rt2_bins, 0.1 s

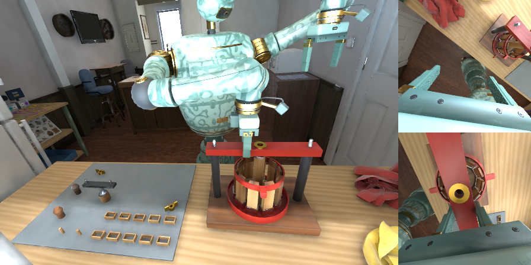R 497 -69 239, 0 -1 -100, 91 -41 0, 44. L 399 256 427, 0 0 -100, 0 -100 0, 110. Base. Camera 898 -304 543, -86 21 -47, 28 96 -9

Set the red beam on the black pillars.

0 128 128 128 128 128 128 178 128 128 128 128 128 128 0 128 128 128
